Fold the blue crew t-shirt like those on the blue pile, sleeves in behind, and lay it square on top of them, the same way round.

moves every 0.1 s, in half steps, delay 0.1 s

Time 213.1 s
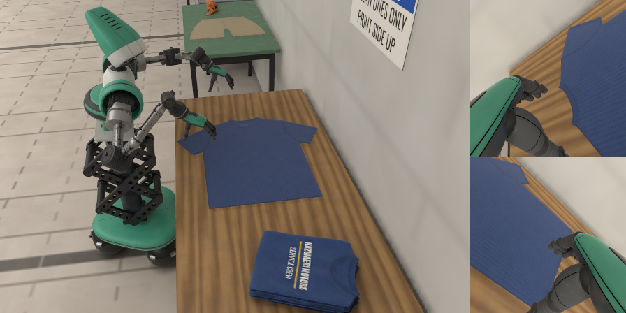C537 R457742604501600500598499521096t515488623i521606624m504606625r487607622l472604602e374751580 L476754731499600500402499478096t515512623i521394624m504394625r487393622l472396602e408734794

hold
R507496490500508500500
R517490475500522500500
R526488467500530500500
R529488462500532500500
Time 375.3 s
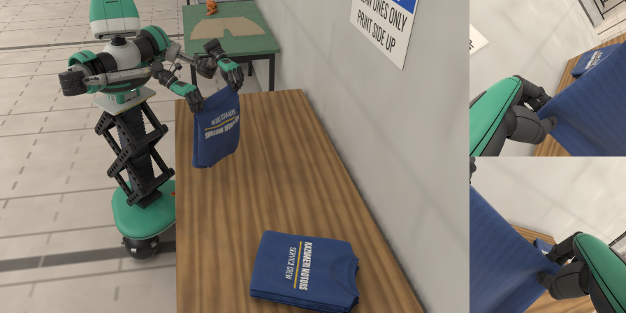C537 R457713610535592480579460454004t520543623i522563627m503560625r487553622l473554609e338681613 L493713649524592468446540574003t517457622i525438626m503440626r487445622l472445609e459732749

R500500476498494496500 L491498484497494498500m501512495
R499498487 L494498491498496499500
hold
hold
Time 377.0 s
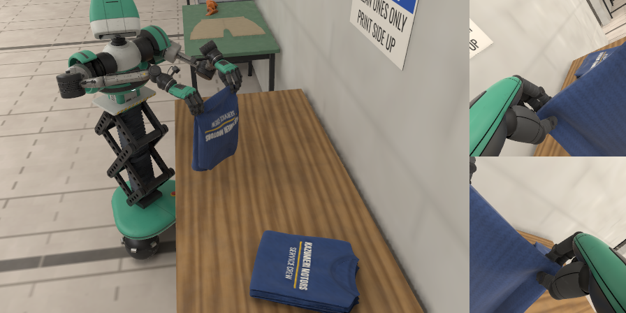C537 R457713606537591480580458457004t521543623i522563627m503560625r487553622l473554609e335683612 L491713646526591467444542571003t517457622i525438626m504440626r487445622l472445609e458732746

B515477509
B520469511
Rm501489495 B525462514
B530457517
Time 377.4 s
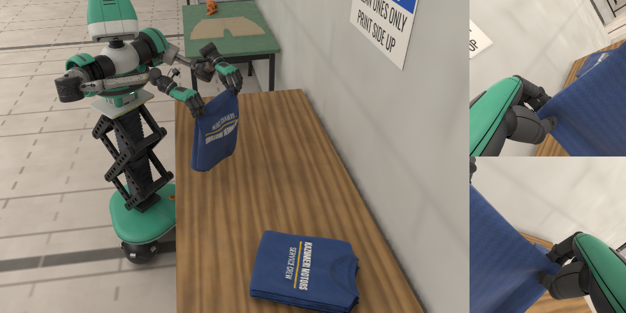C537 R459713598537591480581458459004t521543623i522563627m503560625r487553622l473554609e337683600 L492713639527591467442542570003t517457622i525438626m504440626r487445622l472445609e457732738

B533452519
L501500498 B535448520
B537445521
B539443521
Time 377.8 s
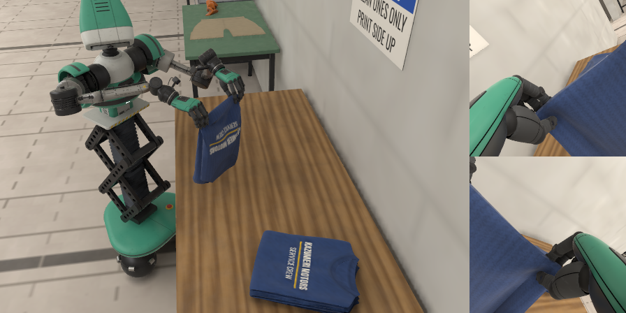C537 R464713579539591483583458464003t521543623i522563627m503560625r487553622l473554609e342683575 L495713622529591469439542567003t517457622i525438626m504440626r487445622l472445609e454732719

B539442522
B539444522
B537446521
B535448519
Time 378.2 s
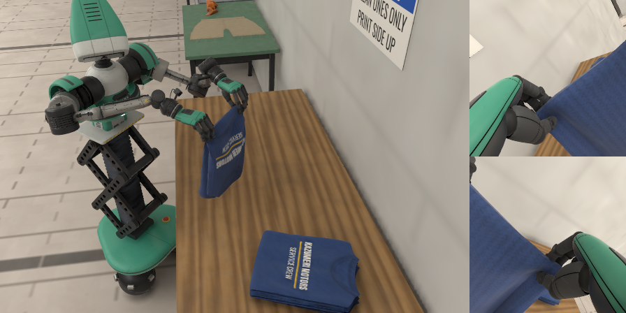C537 R470713556540591485585458469003t521543623i522563627m503559625r487553622l473554609e349683545 L498713601531591471434542563003t517457622i525438626m504439626r487445622l472445609e451732696

B532452518
B529458516
B524464514
B519471511
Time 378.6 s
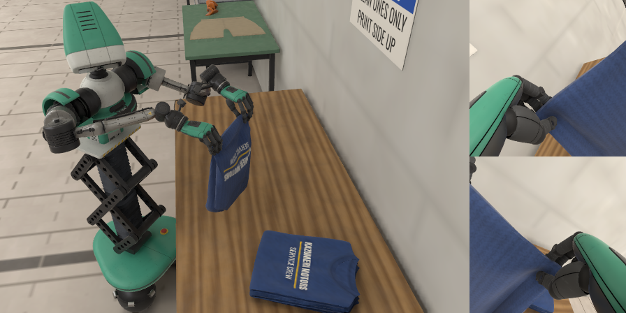C537 R477713537540591488587458474003t521543623i522563627m503559625r487553622l473554609e357683520 L503713584532591473431542559003t516457622i525438626m504439626r487445622l472445609e451732676

B514479508
B509487505
B504494502
hold
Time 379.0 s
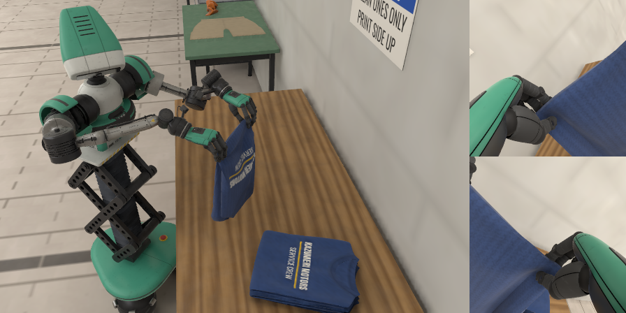C537 R481713529541591489587458476003t521543623i522563627m503559625r487553622l473554609e361683508 L506713576533591474430542557003t516457622i525438626m504439626r487445622l472445609e451732667

hold
hold
hold
hold
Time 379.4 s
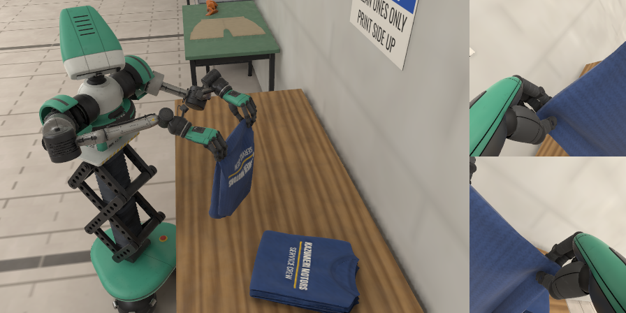C537 R481713530541591488587458476003t521543623i522563627m503559625r487553622l473554609e361683508 L505713577533591474430542557003t516457622i525438626m504439626r487445622l472445609e451732667

R500496500 L500496500
R498484503e503522495 L498484503e495494494
R497466505e507534493 L498468503e489480488
R497452501e508526498 L497452501e487466486
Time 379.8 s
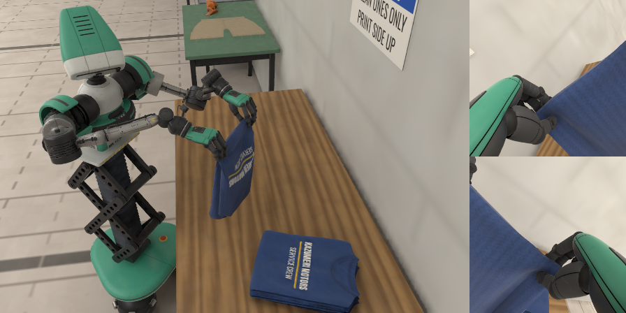C537 R481712530541591488588458476003t521543623i522563627m503559625r487553622l473554609e362685508 L506712577533591474430542557003t516457622i525438626m504439626r487445622l472445609e451732666

R498444499499500497500e510516502 L497446501e489460485
R500450500e510508507 L497450501e489460488
R501458503e509498508 L500456500e488462492
R502462501e507494507 L502462501e489462495
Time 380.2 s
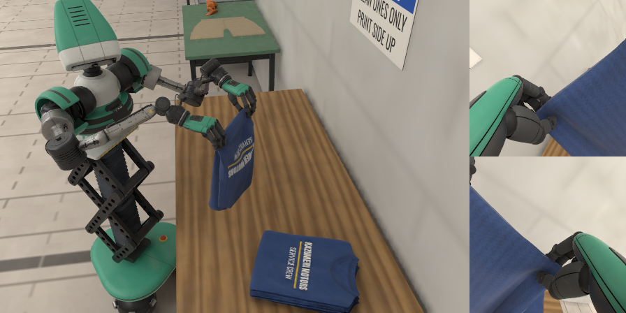C537 R481701529541590488587457476003t521543623i522563627m503559625r487553622l473554609e364689508 L505701577533591473430542557003t516457622i525438626m504439626r487445622l472445609e448723663

R500462500e508496510 L500464500e489464495
R500462500e511500512 L500462500e490464493
R500470500e510506514 L500468500e487470494
R502484501e511518515 L500486500e487482494
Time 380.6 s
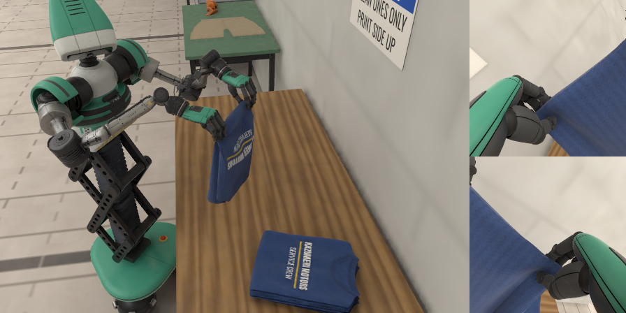C537 R481692529541590488587457476003t521543623i522563627m503559625r487553622l473554609e365688510 L505692577533591473430542557003t516457622i525438626m504439626r487445622l472445609e446715662

R500496500500500500500e509520511 Le492496497
hold
hold
R500494500500500500500 L500494500
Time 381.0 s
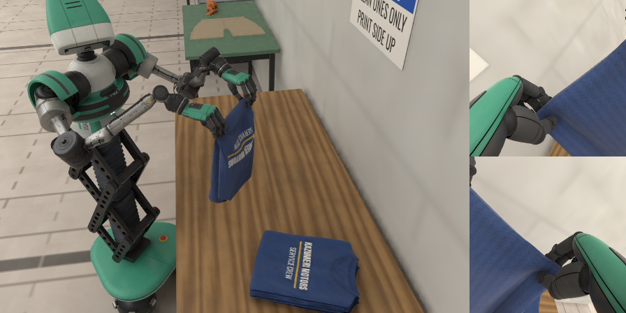C537 R481691529541591488587458476003t521543623i522563627m503559625r487553622l473554609e367691512 L505691577533591474430542557003t516457622i525438626m504439626r487445622l472445609e444713661

hold
hold
hold
hold
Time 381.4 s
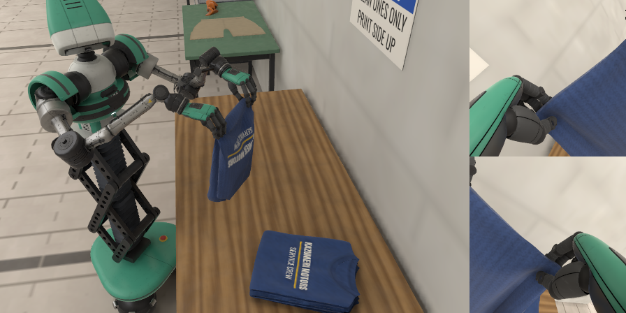C537 R481691529541591488587458476003t521543623i522563627m503559625r487553622l473554609e367691512 L505691576533591474430542557003t516457622i525438626m504439626r487445622l472445609e444713661

hold
hold
hold
B503497501
B509490504
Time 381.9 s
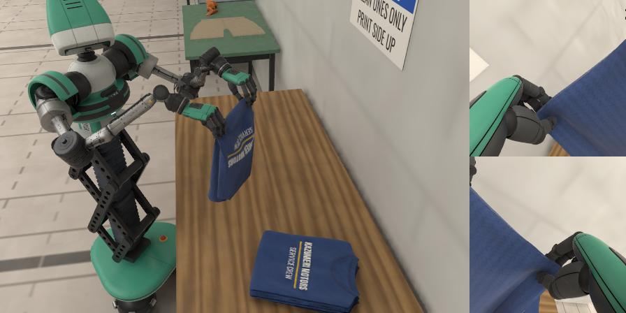C537 R481691529541591488587458476003t521543623i522563627m503559625r487553622l473554609e367691512 L506691576533591474430542557003t516457622i525438626m504439626r487445622l472445609e444713661

B517481507
B523474509
B529468511
B533464513
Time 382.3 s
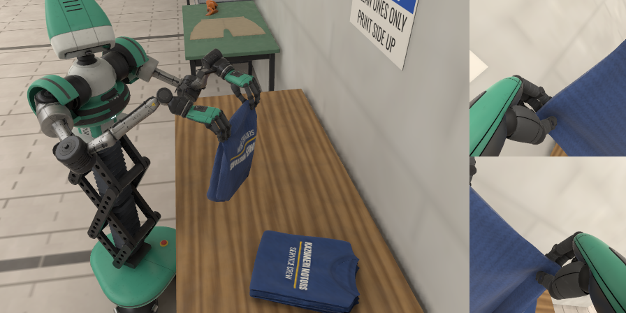C537 R486690521541591489588458478003t522543623i522563627m503559625r487553622l473554609e372691503 L509690569534591474428543555003t516457622i525439626m504439626r487445622l472445609e446713653

B535462514
B534463514
B532465513
B528469512
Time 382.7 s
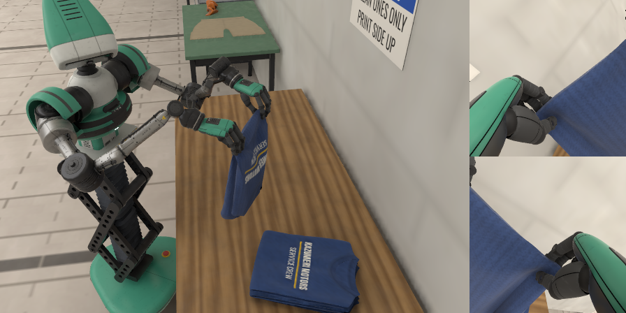C537 R497691505541591491589458482003t522543623i522563627m503559625r487553622l473554609e383691483 L518691553535591476426542553003t516457622i525439626m504439626r487445622l472445609e451713636

B523474510
Rr500499500 B517481507
B510490503
hold
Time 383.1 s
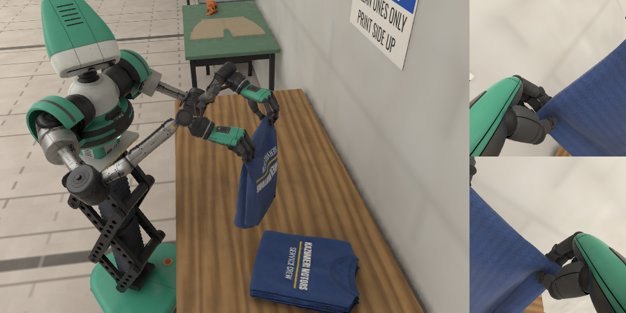C537 R504691495541591492589458484003t522543623i522563627m503559625r487553622l473554609e391691470 L524691544535591477425542551003t516457622i525439626m504439626r487445622l472445609e455713624

B500499500
B501499501
B502498501
B502497501
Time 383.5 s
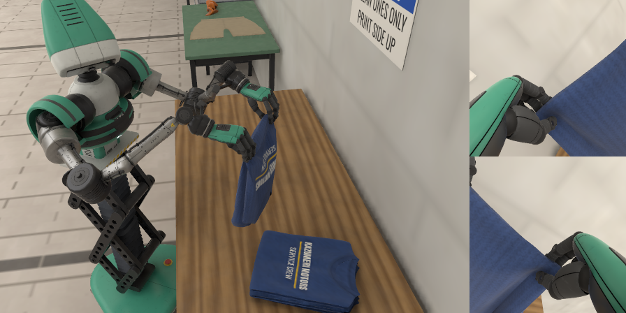C537 R503690497542590492589457485003t522543623i522563627m503559625r487552622l473554609e392691468 L523690546535590476425543550003t516457622i525439626m504439626r487445622l472445609e455713623

B503496501
B504496501
B504496502
B504495502
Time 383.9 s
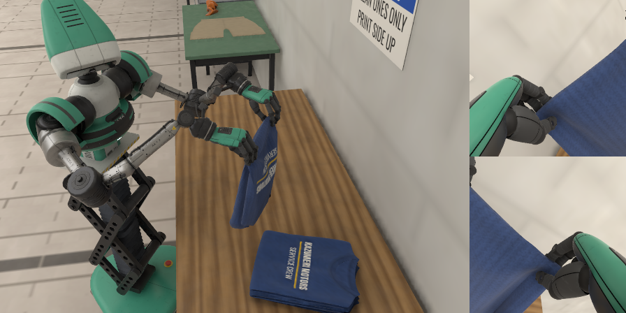C537 R505691494542591492589458485003t522543623i522563627m503559625r487552622l473554609e393691466 L525691543535591477425542550003t516457622i525439626m504439626r487445622l472445609e456713622

B505494502
B505494502
B506494502
B506493503
